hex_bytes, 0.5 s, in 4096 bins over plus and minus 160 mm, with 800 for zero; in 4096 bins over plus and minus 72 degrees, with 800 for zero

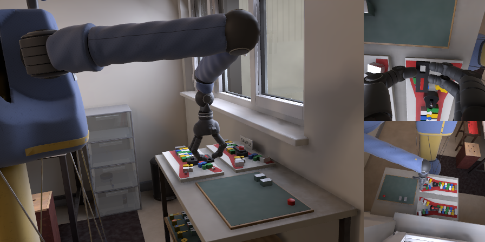R 79 454 1292, 0 100 -1, -97 0 -25, 24, tips 0 -27 159, 15 19 161, -15 19 161. Camera 537, -2 21 98, 100 7 0

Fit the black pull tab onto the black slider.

21F98C7F5800800800F0A800800800800800800800800800
